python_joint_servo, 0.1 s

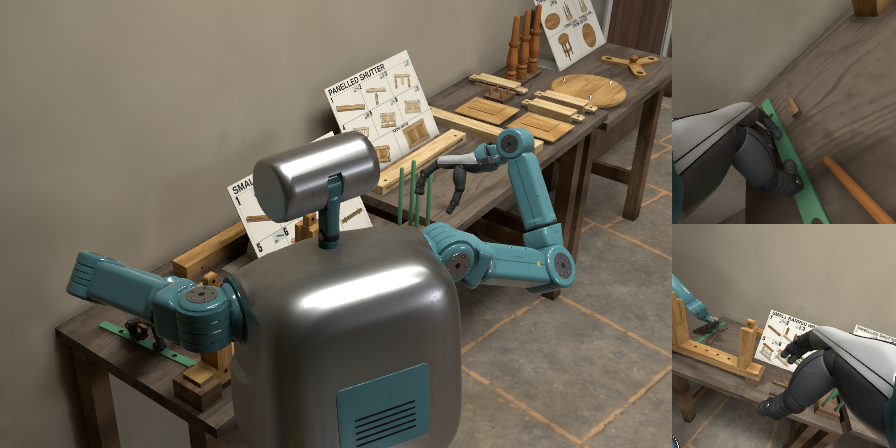R joints 7 61 48 114 106 -97 7, 364 -400 352, -1 47 -88, 93 33 16, 74, tips 15 2 124, 22 91 125, 4 91 126. L joints 93 30 -127 87 -137 60 -62, 573 244 1, 0 0 -100, -85 -53 0, 23, tips 16 -20 106, 16 -74 108, 6 -43 66. Torso joints 272. Base. Camera -1162 591 1387, 77 -37 -52, -44 -90 0
right.servo_j([0.129, 1.060, 0.843, 1.982, 1.854, -1.690, 0.120])
right.gripper.move(0.074)
right.move_thumb(0.015, 0.002, 0.124)
right.move_index(0.022, 0.091, 0.125)
right.move_middle(0.004, 0.091, 0.126)
left.servo_j([1.630, 0.521, -2.217, 1.516, -2.396, 1.053, -1.084])
left.gripper.move(0.023)
left.move_thumb(0.016, -0.020, 0.106)
left.move_index(0.016, -0.074, 0.108)
left.move_middle(0.006, -0.043, 0.066)
torso.move(0.272)
base.move(0.000, 0.000, 0.000)

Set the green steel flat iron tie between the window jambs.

right.servo_j([0.129, 1.059, 0.844, 1.981, 1.854, -1.691, 0.119])
left.servo_j([1.700, 0.530, -2.187, 1.574, -2.322, 1.133, -1.096])
left.gripper.move(0.009)
left.move_thumb(0.017, -0.031, 0.103)
left.move_index(0.018, -0.063, 0.103)
left.move_middle(0.006, -0.043, 0.064)
